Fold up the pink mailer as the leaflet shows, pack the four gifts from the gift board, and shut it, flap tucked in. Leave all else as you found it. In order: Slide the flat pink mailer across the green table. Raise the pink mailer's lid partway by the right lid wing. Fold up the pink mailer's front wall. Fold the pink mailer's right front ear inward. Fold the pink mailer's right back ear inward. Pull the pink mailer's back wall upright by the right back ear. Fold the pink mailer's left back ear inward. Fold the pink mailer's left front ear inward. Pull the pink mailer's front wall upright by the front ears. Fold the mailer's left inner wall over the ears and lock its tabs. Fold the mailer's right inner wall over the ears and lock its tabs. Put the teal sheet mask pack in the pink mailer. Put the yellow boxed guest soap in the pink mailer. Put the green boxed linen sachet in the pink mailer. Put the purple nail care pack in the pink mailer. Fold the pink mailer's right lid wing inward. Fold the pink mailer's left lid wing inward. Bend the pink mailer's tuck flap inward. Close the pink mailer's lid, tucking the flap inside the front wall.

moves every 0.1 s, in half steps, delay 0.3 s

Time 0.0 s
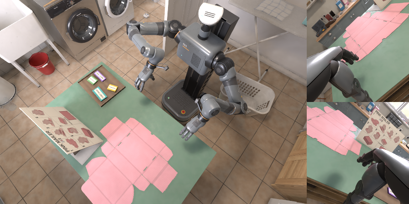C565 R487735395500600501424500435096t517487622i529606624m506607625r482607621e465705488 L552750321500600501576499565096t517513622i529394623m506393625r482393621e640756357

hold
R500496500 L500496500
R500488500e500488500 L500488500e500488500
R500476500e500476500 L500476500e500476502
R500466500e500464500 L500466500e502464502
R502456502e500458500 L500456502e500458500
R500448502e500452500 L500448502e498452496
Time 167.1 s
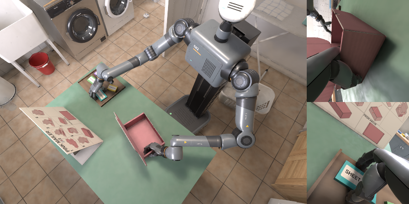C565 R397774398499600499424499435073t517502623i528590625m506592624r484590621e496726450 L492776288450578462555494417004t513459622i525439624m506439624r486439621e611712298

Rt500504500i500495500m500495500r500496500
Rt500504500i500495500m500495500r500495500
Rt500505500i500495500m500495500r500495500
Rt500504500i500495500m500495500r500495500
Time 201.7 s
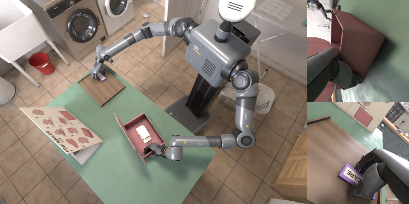C565 R393774438500600500430500429035t517520624i526571625m506571624r485571621e491705484 L492776287450578461555494417004t513459622i525439623m506439624r486440621e611712297

R542454441
R558478424500504500500
R563488416500504500500
R563492414500504500500
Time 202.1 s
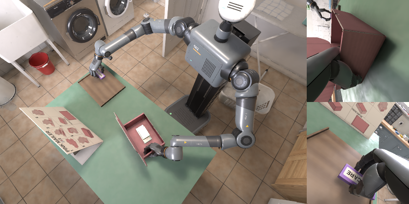C565 R398760433500600500429500429035t517520624i526571625m506571625r485571621e493700491 L492776287450578461555494417004t513459622i525439623m506439624r486440621e611712298

R563494416
R563492416500502498500
R563492414500504498500
R563492414500504500500
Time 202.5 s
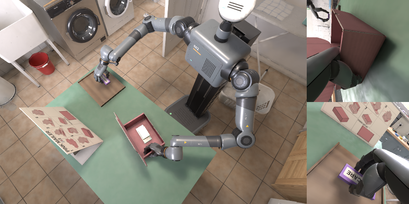C565 R412757415499600500427500431035t517520624i526571625m506571625r485571621e495703492 L492776287450578461555494417004t513459622i525439623m506439624r486440621e611712298

R563492414
R563492414500502500500
R563492414500504498500
R565492414
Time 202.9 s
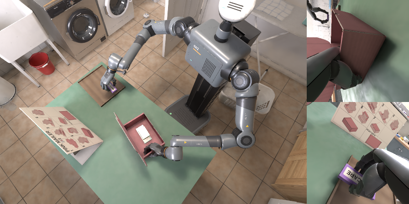C565 R426755398500600500426500433035t517520624i526571625m506571625r485571621e495709487 L492776287450578461555494417004t513459622i525439623m506439624r486440621e611712298

R565492414500502500500
R565492416500504500500
R565492416
R563494416502502500500
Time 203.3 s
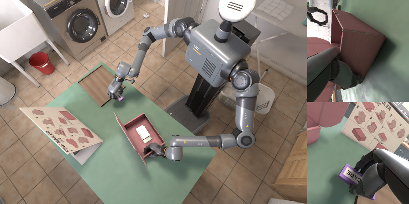C565 R441753380500600500424500435035t517520624i526571625m506571625r485571621e494716476 L492776287450578461555494417004t513459622i525439623m506439624r486440621e611712298

R563494414502504500500e492518428
R563494412500504500500
R561494412500504500500
R557494410500504500500
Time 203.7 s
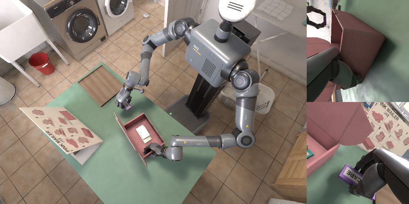C565 R455751362500600500422500437035t517520624i526571625m506571625r485571621e493721462 L492776287450578461555494417004t513459622i525439623m506439624r486440621e611712298

R555496408500506500500
R553496406500506500500
R553500406500506500500e511494408
R551508410500506500500e515490413
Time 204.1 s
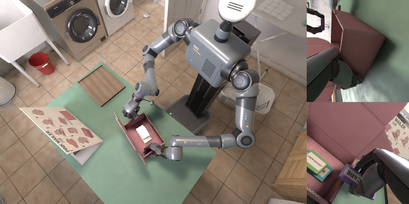C565 R469750341500600500419500441035t517520624i526571625m506571625r485571621e494724443 L492776287450578461555494417004t513459622i525439623m506439624r486440621e611712298

R538532427500506500500
R522556447
R509568470
R500566486
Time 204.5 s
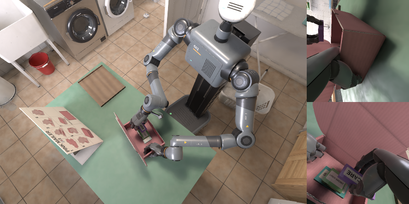C565 R480752323500600500417500445035t517520624i526571625m506571625r485571621e498723424 L492776287450578461555494417004t513459622i525439623m506439624r486440621e611712298

R496554494
R498540498
R498524498
hold
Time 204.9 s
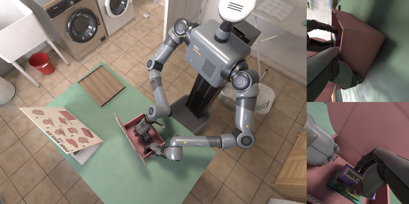C565 R481764318500600500416500445035t517520624i526571625m506571625r485571621e502725422 L492776287450578461555494417004t513459622i525439623m506439624r486440621e611712297

hold
R496510500t502515497i499491498m500496499r500498500
Rt501505500i500497500m500499500r500499500
R496508500t500499500i500501500m500501500r500501500
